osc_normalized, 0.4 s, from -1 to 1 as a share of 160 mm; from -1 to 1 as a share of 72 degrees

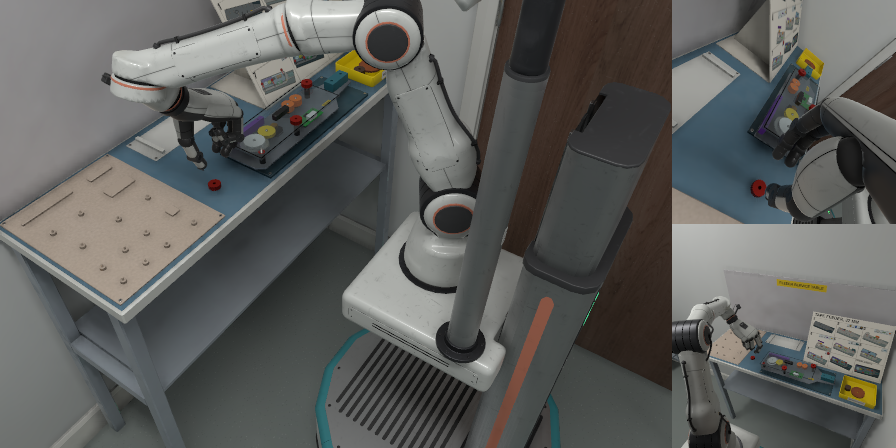R 545 129 85, 0 -1 -100, -2 -100 1, 35, tips 21 39 177, 34 95 178, 8 95 178, -14 57 93, -30 55 85. Base. Camera -232 810 872, 40 -59 -70, -83 -56 0

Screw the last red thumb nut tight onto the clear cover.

[-0.004, 0.044, -0.203, 0.001, 0.000, 0.013, 0.49, 0.000, 0.000, 0.000, 0.000, 0.000, 0.000, 0.000, 0.000, 0.000, 0.000, 0.000, 0.000, 0.000, 0.000, 0.000, 0.000, 0.000, 0.000]
